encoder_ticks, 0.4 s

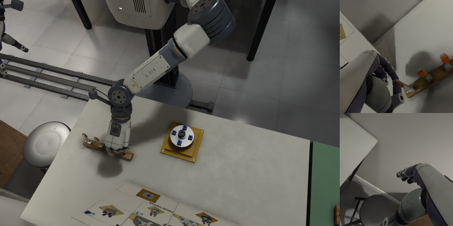R joints 96 58 -69 112 -107 91 -129, 541 -253 290, 0 0 -100, 100 0 0, 96, tips 15 -12 123, 21 106 124, 4 106 125, -13 107 122, -28 104 102. L joints 113 27 -132 92 71 -44 77, 656 144 95, 0 1 -100, -100 0 0, 0, tips 17 -35 106, 19 -54 108, 7 -44 64, -10 -41 57, -20 -38 54. Torso joints 628. Camera 850 448 834, -44 -21 -87, -32 94 -7
3143,2712,1265,3326,836,3081,579,96,15,-12,123,21,106,124,4,106,125,-13,107,122,-28,104,102,3339,2357,550,3093,2852,1544,2929,0,17,-35,106,19,-54,108,7,-44,64,-10,-41,57,-20,-38,54,628

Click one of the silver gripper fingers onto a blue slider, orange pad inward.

3142,2712,1264,3328,835,3080,580,96,15,-12,123,21,106,124,4,106,125,-13,107,122,-28,104,102,3345,2418,616,3151,2816,1401,3020,0,18,-40,104,20,-48,105,7,-44,64,-10,-41,57,-20,-38,54,629
